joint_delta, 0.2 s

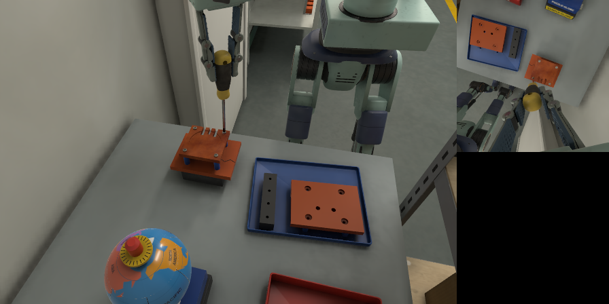R joints 49 25 10 94 -5 62 -66, 411 -335 270, 0 -1 -100, 49 -87 1, 31. Torso joints 397. Base. Camera 902 -241 589, -65 -12 -75, -14 99 -3

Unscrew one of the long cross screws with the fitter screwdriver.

R541506552500477498247491 B500500500
